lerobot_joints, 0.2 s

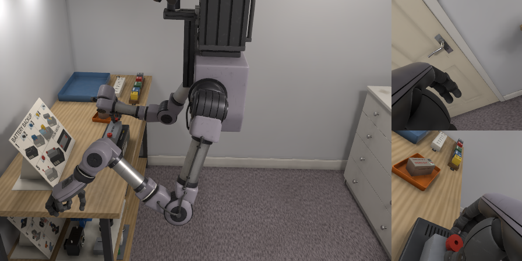R joints 22 15 75 -23 -103 94, 481 -496 151, 0 0 -100, -26 -97 0, 21, tips 15 30 124, 22 67 125, 5 65 125, -12 43 56, -28 40 51. L joints 10 16 126 5 -100 20, 469 350 281, -1 0 -100, -96 -26 0, 60, tips 15 -9 124, 24 -84 125, 5 -84 125, -11 -40 66, -27 -37 59. Torso joints 789. Base. Camera 110 1257 1099, -3 -87 -50, -100 1 4
{"right_j1.pos": 22.2, "right_j2.pos": 15.3, "right_j3.pos": 75.2, "right_j4.pos": -23.0, "right_j5.pos": -103.2, "right_j6.pos": 94.1, "right_grip.pos": 22, "right_thumb_x.pos": 15.2, "right_thumb_y.pos": 30.0, "right_thumb_z.pos": 124.0, "right_index_x.pos": 22.3, "right_index_y.pos": 67.0, "right_index_z.pos": 125.1, "right_middle_x.pos": 5.0, "right_middle_y.pos": 64.7, "right_middle_z.pos": 124.5, "right_ring_x.pos": -11.8, "right_ring_y.pos": 42.7, "right_ring_z.pos": 55.5, "right_little_x.pos": -27.8, "right_little_y.pos": 40.4, "right_little_z.pos": 51.0, "left_j1.pos": 9.7, "left_j2.pos": 16.1, "left_j3.pos": 125.9, "left_j4.pos": 5.5, "left_j5.pos": -100.1, "left_j6.pos": 20.2, "left_grip.pos": 62, "left_thumb_x.pos": 15.0, "left_thumb_y.pos": -9.3, "left_thumb_z.pos": 124.0, "left_index_x.pos": 23.9, "left_index_y.pos": -84.0, "left_index_z.pos": 125.2, "left_middle_x.pos": 5.0, "left_middle_y.pos": -84.3, "left_middle_z.pos": 124.8, "left_ring_x.pos": -11.3, "left_ring_y.pos": -39.8, "left_ring_z.pos": 65.9, "left_little_x.pos": -27.0, "left_little_y.pos": -37.2, "left_little_z.pos": 59.4, "t1.pos": 788.6, "forward.pos": 0.0, "left.pos": 0.0, "turn_left.pos": 0.0}

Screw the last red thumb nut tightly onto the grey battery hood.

{"right_j1.pos": 13.0, "right_j2.pos": 18.8, "right_j3.pos": 87.7, "right_j4.pos": -17.3, "right_j5.pos": -91.2, "right_j6.pos": 73.1, "right_grip.pos": 35, "right_thumb_x.pos": 15.2, "right_thumb_y.pos": 23.3, "right_thumb_z.pos": 124.0, "right_index_x.pos": 23.3, "right_index_y.pos": 72.9, "right_index_z.pos": 125.2, "right_middle_x.pos": 5.0, "right_middle_y.pos": 71.9, "right_middle_z.pos": 124.6, "right_ring_x.pos": -11.8, "right_ring_y.pos": 41.7, "right_ring_z.pos": 59.5, "right_little_x.pos": -27.8, "right_little_y.pos": 39.4, "right_little_z.pos": 54.0, "left_j1.pos": 9.7, "left_j2.pos": 16.0, "left_j3.pos": 125.9, "left_j4.pos": 5.4, "left_j5.pos": -100.1, "left_j6.pos": 20.1, "left_grip.pos": 63, "left_thumb_x.pos": 15.1, "left_thumb_y.pos": -9.1, "left_thumb_z.pos": 124.0, "left_index_x.pos": 24.3, "left_index_y.pos": -84.2, "left_index_z.pos": 125.2, "left_middle_x.pos": 5.0, "left_middle_y.pos": -84.5, "left_middle_z.pos": 124.8, "left_ring_x.pos": -11.5, "left_ring_y.pos": -39.6, "left_ring_z.pos": 66.3, "left_little_x.pos": -27.2, "left_little_y.pos": -37.2, "left_little_z.pos": 59.5, "t1.pos": 788.6, "forward.pos": -0.1, "left.pos": -0.3, "turn_left.pos": 0.0}
